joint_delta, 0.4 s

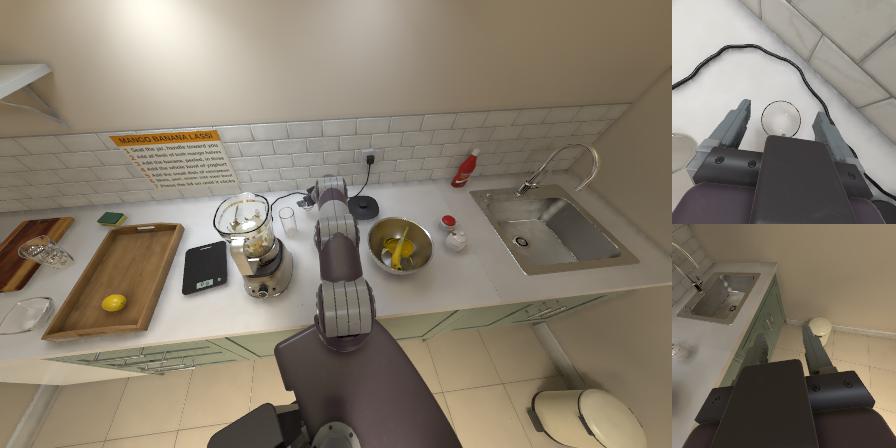R joints 27 -7 34 120 -46 -35 27, 490 -307 1301, 88 0 -47, 0 -100 0, 51. L joints 68 84 1 56 88 -25 -59, 216 825 983, -18 70 -69, 97 26 1, 90. Torso joints 907. Base. Head 62 52. Camera -23 70 1776, 29 55 -79, 88 -47 0

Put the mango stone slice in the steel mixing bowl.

R500500500500499500501500 L511316531662481505513500 E500500
